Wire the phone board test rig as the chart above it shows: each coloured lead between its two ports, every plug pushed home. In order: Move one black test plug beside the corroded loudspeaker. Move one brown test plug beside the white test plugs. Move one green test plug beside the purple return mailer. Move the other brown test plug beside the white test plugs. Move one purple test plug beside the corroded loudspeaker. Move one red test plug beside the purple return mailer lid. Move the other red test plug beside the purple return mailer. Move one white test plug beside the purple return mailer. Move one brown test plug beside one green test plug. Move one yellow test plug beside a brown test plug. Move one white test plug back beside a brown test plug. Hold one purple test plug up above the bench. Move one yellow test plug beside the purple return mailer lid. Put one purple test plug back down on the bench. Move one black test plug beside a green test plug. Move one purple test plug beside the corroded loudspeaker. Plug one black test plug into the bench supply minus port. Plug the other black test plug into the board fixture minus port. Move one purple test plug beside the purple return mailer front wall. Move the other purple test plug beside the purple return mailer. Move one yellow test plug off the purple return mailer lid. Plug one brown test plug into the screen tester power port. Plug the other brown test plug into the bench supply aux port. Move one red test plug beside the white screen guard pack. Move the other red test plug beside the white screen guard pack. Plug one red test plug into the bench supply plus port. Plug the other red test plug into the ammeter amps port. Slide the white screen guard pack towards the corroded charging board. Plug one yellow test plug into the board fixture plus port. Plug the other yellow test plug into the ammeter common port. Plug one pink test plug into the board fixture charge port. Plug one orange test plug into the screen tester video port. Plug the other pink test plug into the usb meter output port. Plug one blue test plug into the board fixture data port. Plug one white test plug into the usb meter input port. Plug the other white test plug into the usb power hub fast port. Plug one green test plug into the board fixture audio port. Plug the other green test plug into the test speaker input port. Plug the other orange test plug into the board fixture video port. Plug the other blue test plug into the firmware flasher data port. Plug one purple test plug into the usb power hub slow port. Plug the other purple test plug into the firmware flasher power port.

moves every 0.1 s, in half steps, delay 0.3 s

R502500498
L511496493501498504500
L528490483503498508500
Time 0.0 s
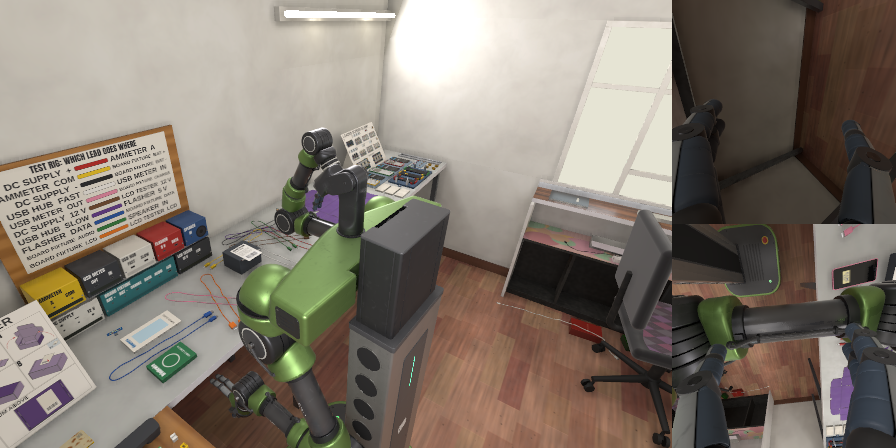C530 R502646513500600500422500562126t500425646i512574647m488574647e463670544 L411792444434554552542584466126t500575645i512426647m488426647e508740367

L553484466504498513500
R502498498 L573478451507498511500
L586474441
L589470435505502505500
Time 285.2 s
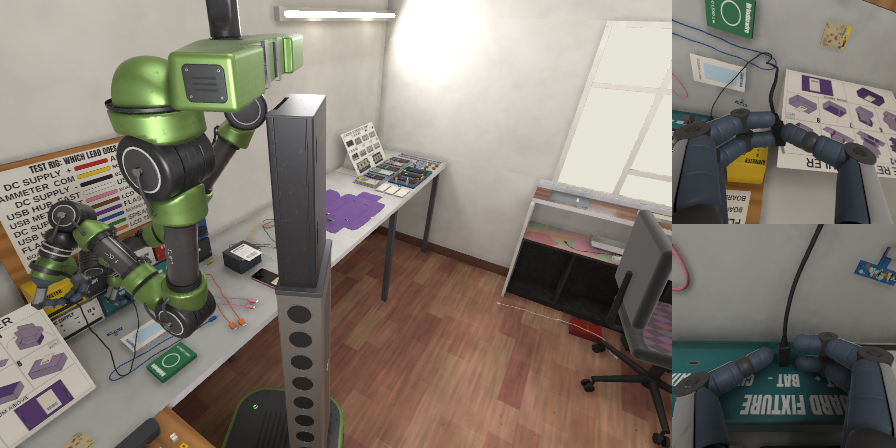C530 R314732500491600505454500411021t500481630i512518631m488520631e387638499 L334664422487599502455496411005t500506627i512483629m488485631e417654407

R597390500503476510500 L504498501
R604380521504468515500
R608374536504462517500
R608372542504458519500
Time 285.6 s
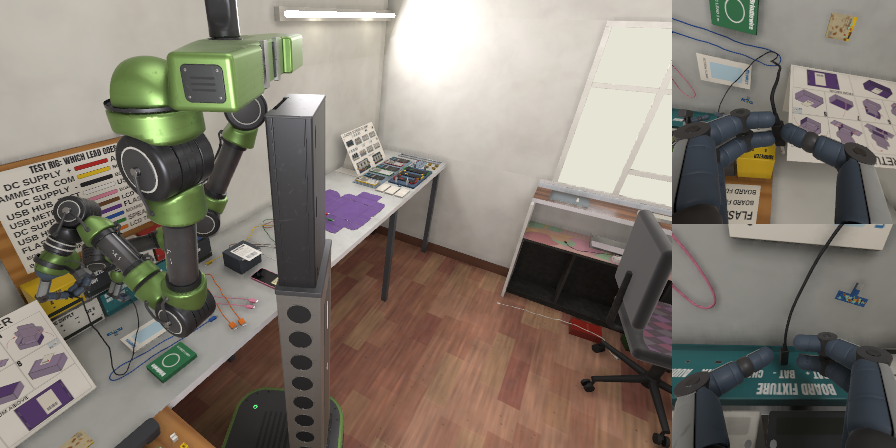C530 R323722496490599504456500410020t500481630i512517631m488519631e402647501 L334663424486599503453496412005t500506627i512483629m488485631e417654407

R604376542504458519500
R596386539502462516500
R577408530502470514500
R557430524501478510500
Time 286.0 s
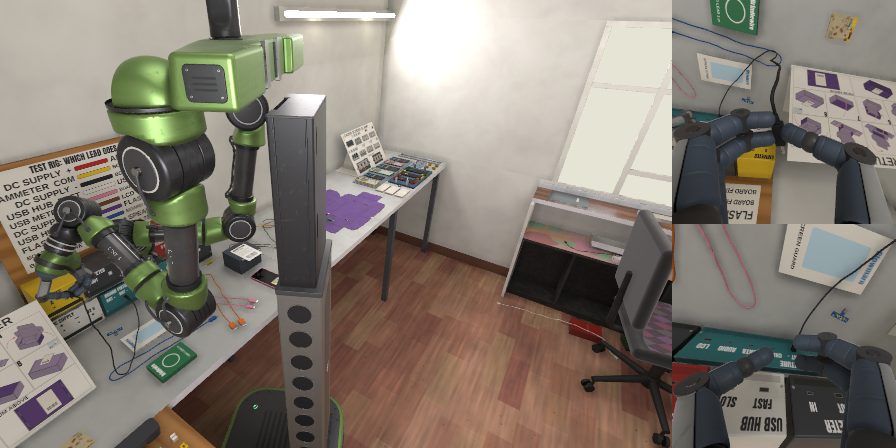C530 R337705499482598503472498404019t500481630i512517631m488518631e428654508 L334663425486599504453496412005t500506627i512483629m488485631e417654407

R534458515501486506500
hold
hold
hold
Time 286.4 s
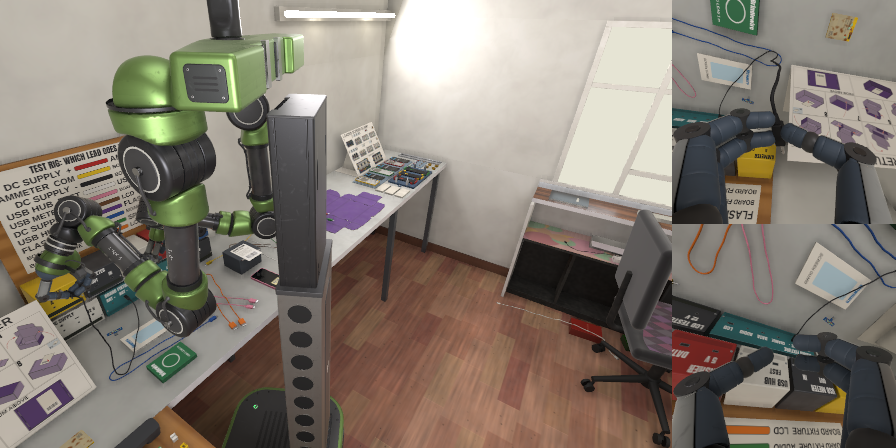C530 R352687506472596499493497400019t500481630i512517631m488517631e446655514 L334663425486599504453496412005t500506627i512483629m488485631e417654407

hold
hold
hold
hold
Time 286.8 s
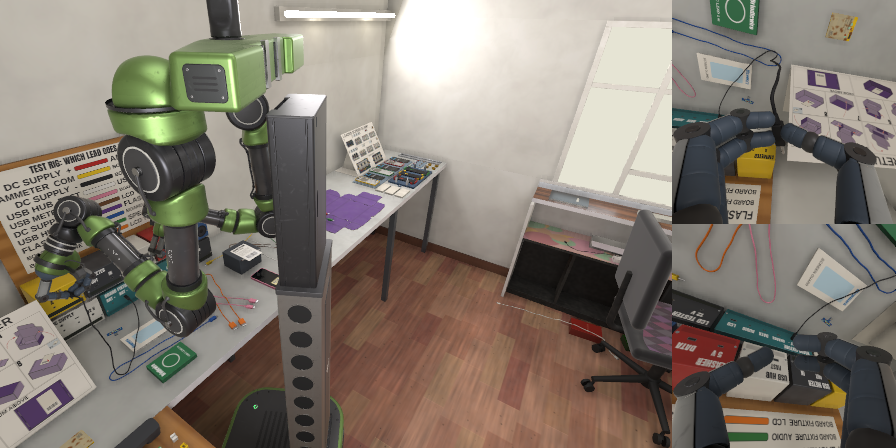C530 R354684507471596499496497400019t500481630i512517631m488517631e449654515 L334663425486599504453496412005t500506627i512483629m488485631e417654407

R502506498e500506500 L502504500e500506500
R502516498e500516500 L502516500e500516500
R502530498e500532500 L502530498e500532500
R502544500e500544500 L502544498e500544500
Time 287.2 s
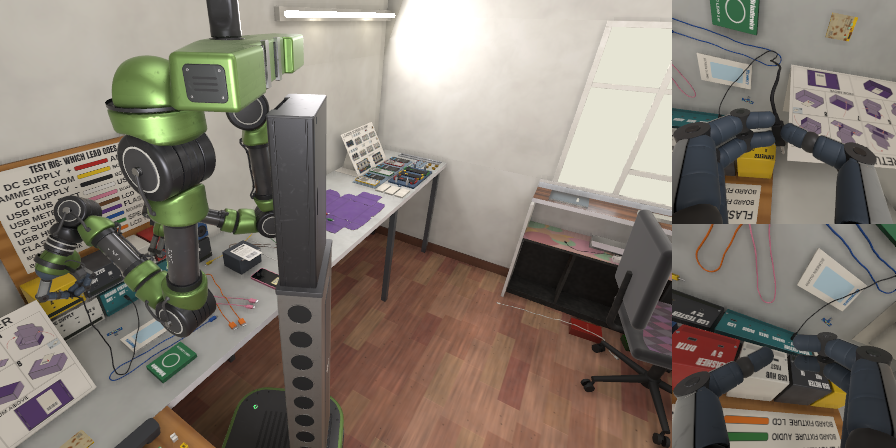C530 R354684507471596499496497400019t500481630i512517631m488517631e449654515 L334663425486599504453496412005t500506627i512483629m488485631e417654407

R502556500e502552500 L502558498e502552498
R502562500e502554500 L502564500e504556499
R502564500e502556500 L502564500e504556499
R502560500e502556500 L502560500e502556500
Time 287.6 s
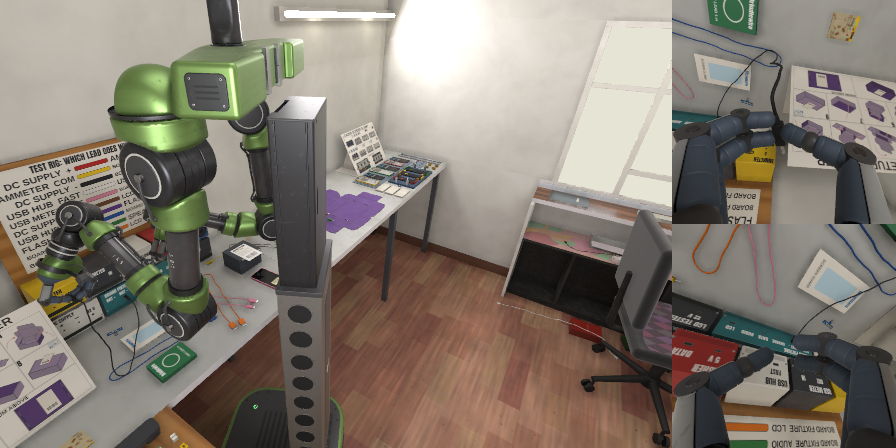C530 R354688506471596499496497400019t500481630i512517631m488517631e449658515 L334667425486599504453496412005t500506627i512483629m488485631e417658407

R502558500e500556500 L502556500e500556500
R502556498e500556500 L502556500e500556500
R502552498e500556500 L502552498e498556500
R502552498e500556500 L502552498e498556500
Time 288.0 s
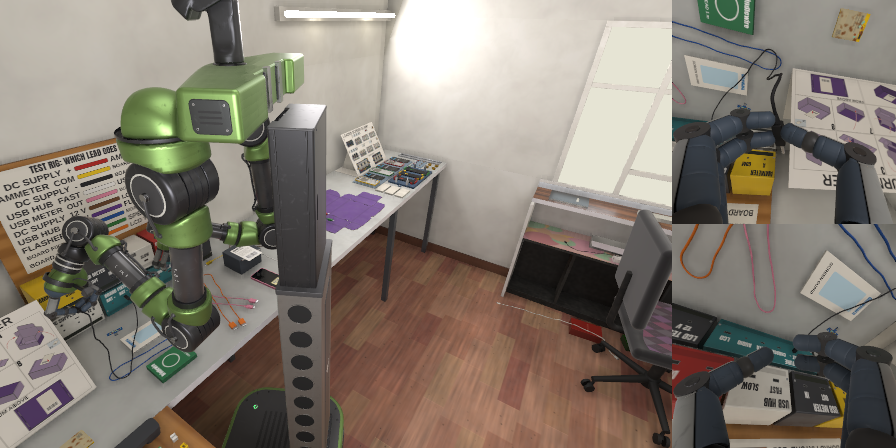C530 R354699506471596499496497400019t500481630i512517631m488517631e449667515 L334678425486599504453496412005t500506627i512483629m488485631e418667407

R502552500e500556500 L502552498e498556500
R500554500e500556500 L502554500e498556500
R500554500e500556500 L502554500e498556500
R502554500e500556500 L502554500e500556500
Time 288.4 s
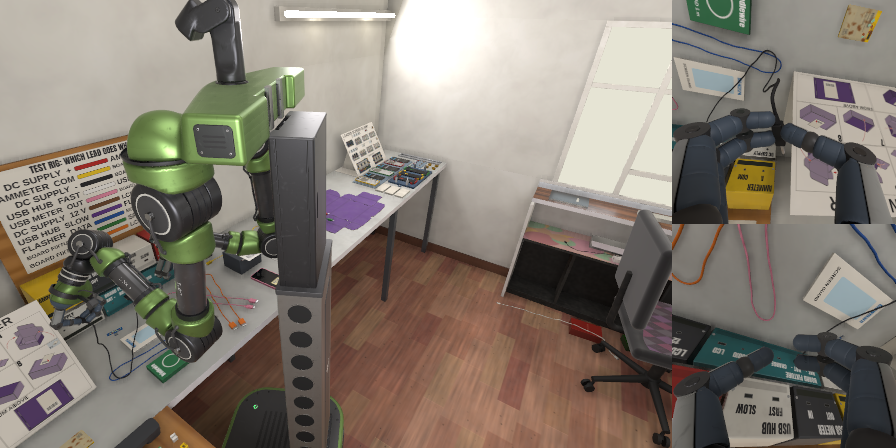C530 R354708506471596499496497400019t500481630i512517631m488517631e449676515 L334687425486599504453496412005t500506627i512483629m488485631e418676407

R502554500e500556500 L502552500e500556500
R502554500e500556500 L502552500e500556500
R502554500e500556500 L502554500e500556500
R502550498e498556500 L502550500e498556502
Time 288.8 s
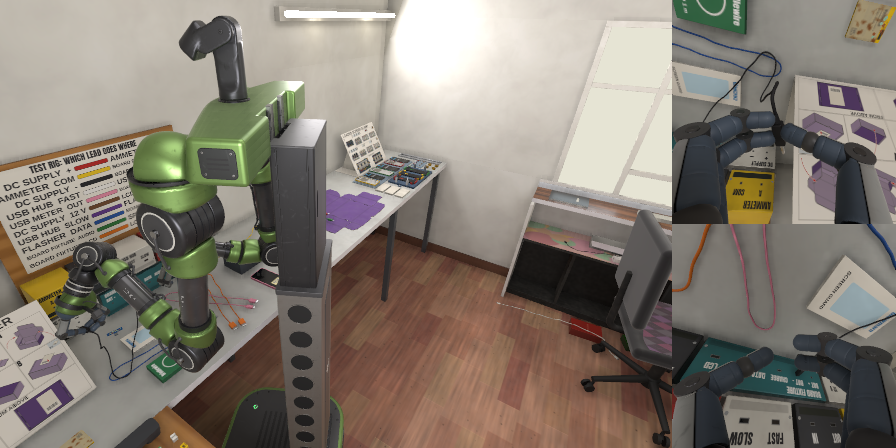C530 R354717506471596499496497400019t500481630i512517631m488517631e449685515 L334696425486599504453496412005t500506627i512483629m488485631e418685407

R502540498e496556499 L502542498e494554503
R502526498e496540499 L502526498e494538503
hold
hold
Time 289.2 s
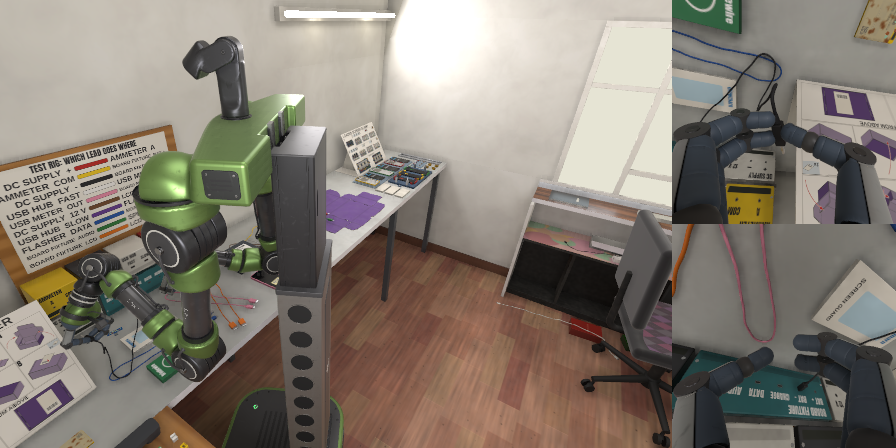C530 R354726506471596499496497400019t500481630i512517631m488517631e449694515 L334704425486599504453496412005t500506627i512483629m488485631e418694407

hold
L504490501500500502500
L504480501501500506500
L502472500503500508500
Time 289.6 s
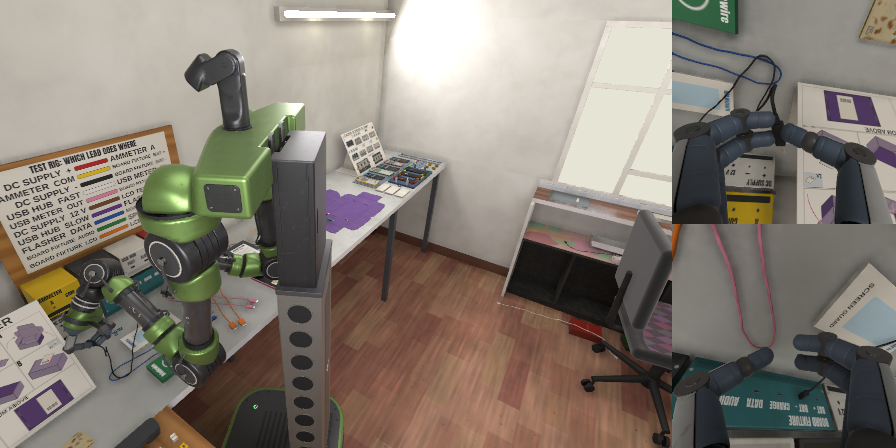C530 R354729506471596499496497400019t500481630i512517631m488517631e449699515 L334708424486599504453496412005t500506627i512483629m488485631e417699407

L498468502503500510500
L480454512504500513500
L454430526508502519500
L417380552516504532500
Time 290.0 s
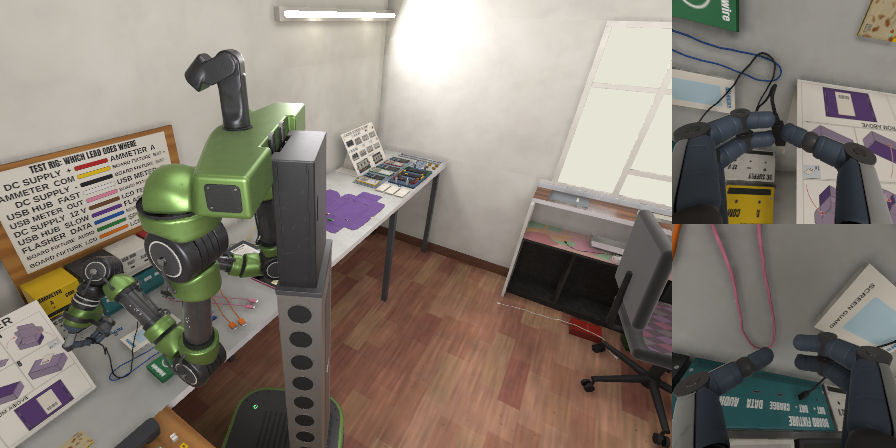C530 R354729506471596499496497400019t500481630i512517631m488517631e449699515 L334705425483598504453496412005t500506627i512483629m488485631e417699407

L386332572520508545500
L367288590525510554500
L364272599525512554500
L378294601522514545500
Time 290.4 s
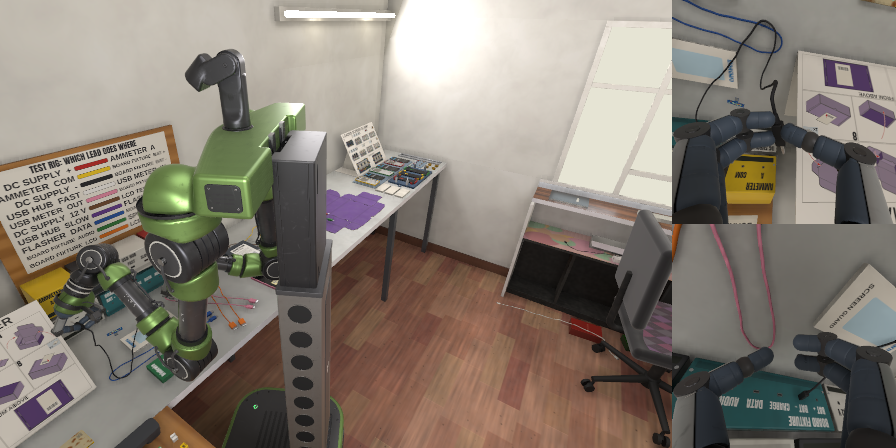C530 R354729506471596499496497400019t500481630i512517631m488517631e449699515 L325692430471595510452495412005t500506627i512483629m488485631e410698411

R502498500 L394342599516514532500
L413434594505514511500
L432530588493514489500
L463642572482514467500
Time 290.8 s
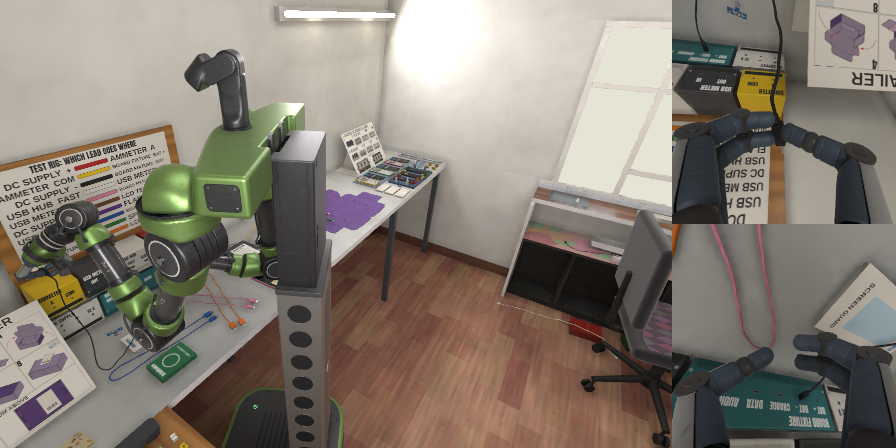C530 R354729506471596499496497400019t500481630i512517631m488517631e449699515 L303657446448582524448492415005t500506627i512483629m488485631e386687424

L493728552472514450500
L533784522467512441500
L563798498465510439500
L575756481470508448500
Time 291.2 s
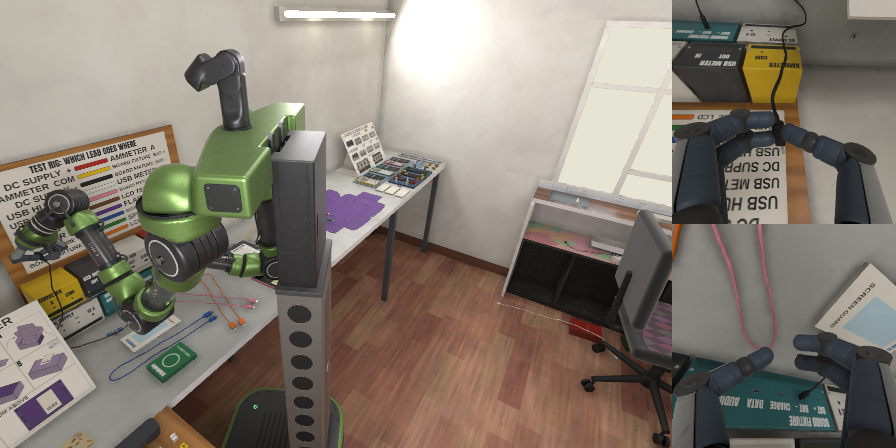C530 R354729506471596499496497400019t500481630i512517631m488517631e449699515 L292658459452584526442492419005t500506627i512483629m488485631e378679431

L570694477479506461500
L547628482487504476500
L526590489
L502574500
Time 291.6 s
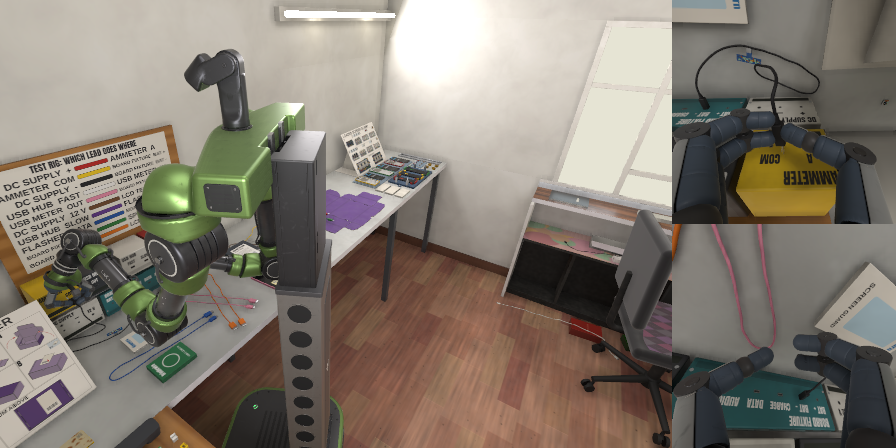C530 R354729506471596499496497400019t500481630i512517631m488517631e449699515 L301707460486599509435498424005t500506627i512483629m488485631e387686427

L485572510
L471564519
L465552524
L465538524
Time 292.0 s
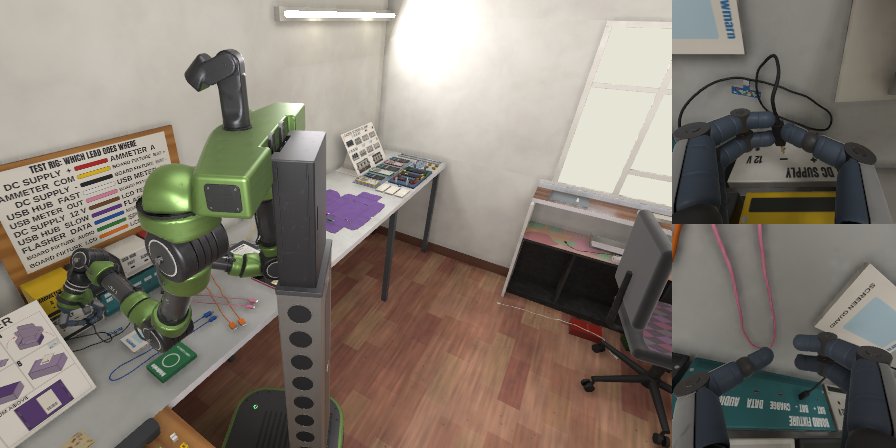C530 R354729506471596499496497400019t500481630i512517631m488517631e449699515 L305723459494600505434500425005t500506627i512483629m488485631e391689425

L471530520
L482518514
L491508507
hold
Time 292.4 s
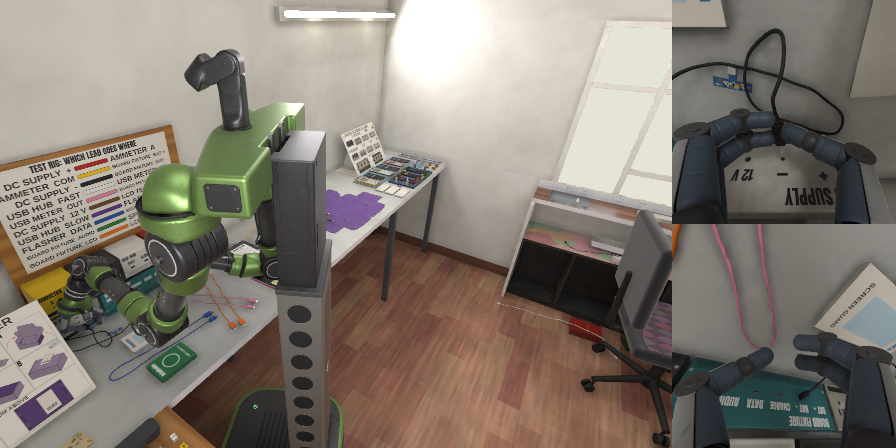C530 R354729506471596499496497400019t500481630i512517631m488517631e449699515 L299732463494600505434500424005t500506627i512483629m488485631e388686427

hold
hold
hold
hold
hold
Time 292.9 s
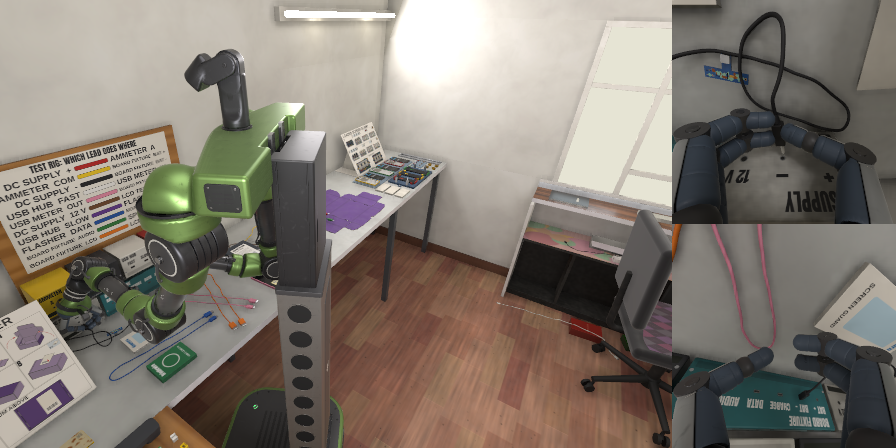C530 R354729506471596499496497400019t500481630i512517631m488517631e449699515 L297734464494600505434500425005t500506627i512483629m488485631e386685429

hold
L502500496
hold
hold
L500498498
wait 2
L498496500500506500500
L496494499500512500500
L494494501500516500500
L494494501500518500500
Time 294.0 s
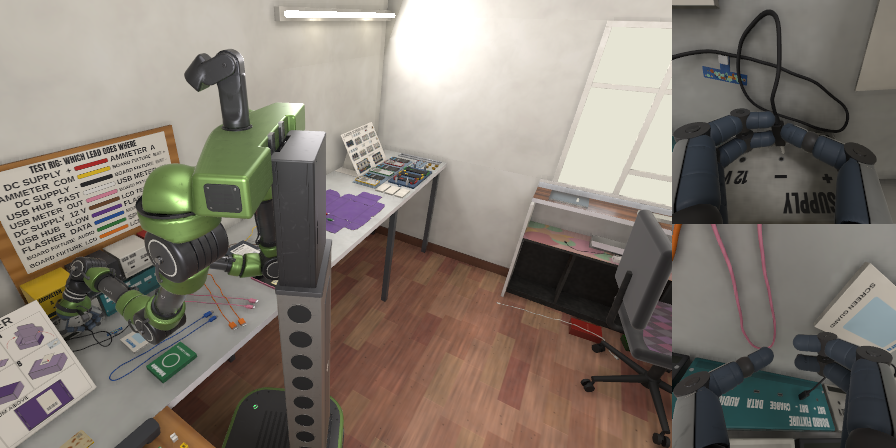C530 R354729506471596499496497400019t500481630i512517631m488517631e449699515 L297734464494600505434500425005t500506627i512483629m488485631e386685428

L496496503
L493496505
L493498505
L493498505
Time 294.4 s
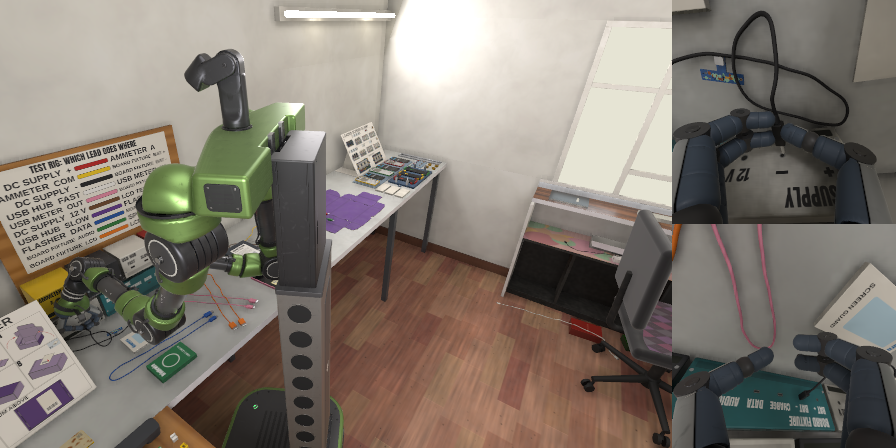C530 R354729506471596499496497400019t500481630i512517631m488517631e449699515 L296733464494600506428500430005t500506627i512483629m488485631e385685428

L496500503
hold
hold
hold
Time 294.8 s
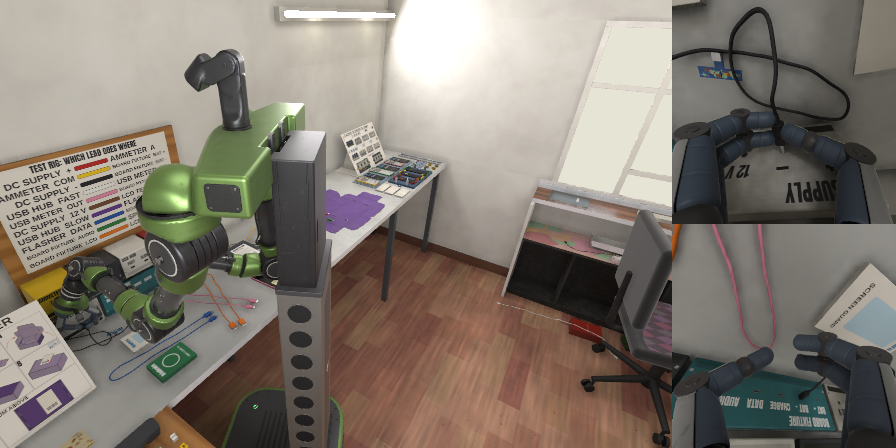C530 R354729506471596499496497400019t500481630i512517631m488517631e449699515 L295733465495600506427500432005t500506627i512483629m488485631e384684429

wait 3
L500496500t500491494i500506498m500511495
L500494500t500488492i500509497m500514493
L496494501t500488491
L493494505
L489494507
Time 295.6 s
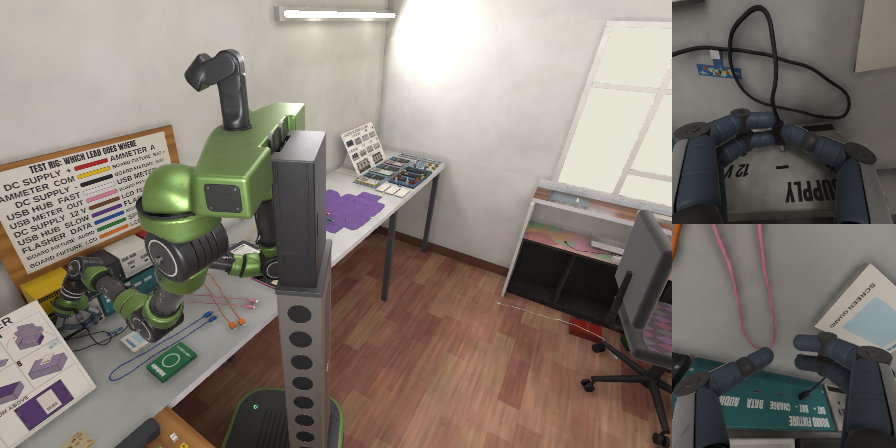C530 R354729506471596499496497400019t500481630i512517631m488517631e449699515 L294734465494600506427500432005t500506627i512483629m488485631e384684429

L489496511m500514492
L487496510
L487496510
L484496512502502502500
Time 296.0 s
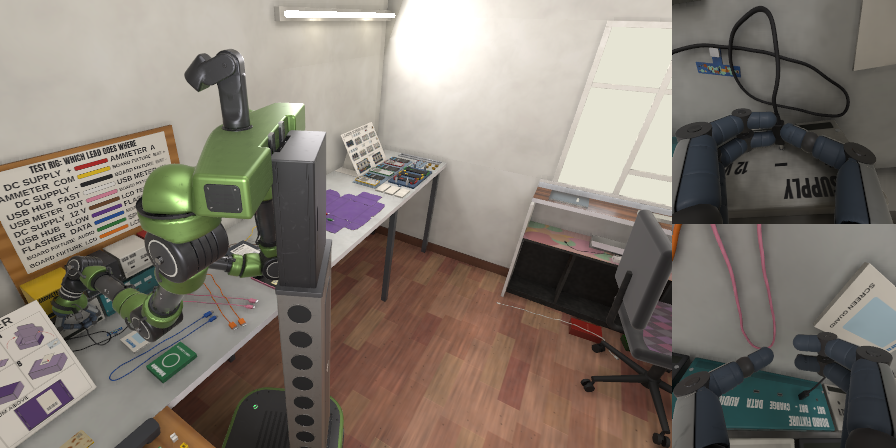C530 R354729506471596499496497400019t500481630i512517631m488517631e449699515 L294733465494600506427500432004t500505627i512484628m488485631e383683429

L482496514
L482496514
hold
hold
